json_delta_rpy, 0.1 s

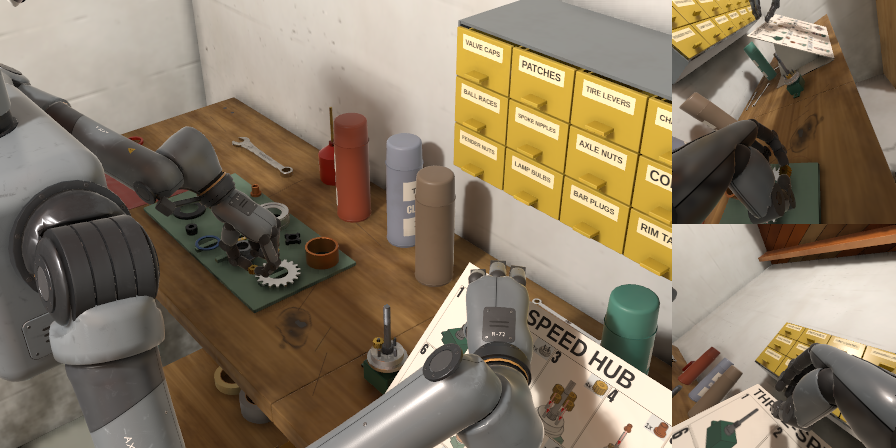R 472 -358 1131, 62 55 -56, 40 39 83, 12, tips 17 32 124, 25 61 124, 6 61 124, -14 61 121. L 413 94 956, 2 0 -100, -53 85 -1, 3, tips 17 -31 108, 25 -57 109, 6 -44 68, -13 -42 60. Base. Camera -139 -918 1780, 48 68 -54, 80 -60 -5

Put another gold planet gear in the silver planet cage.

{"left": {"position": {"x": 3.1, "y": -13.2, "z": 11.4}, "rotation": {"roll": -0.1, "pitch": 0.0, "yaw": -0.5}, "grip": 0.01}}
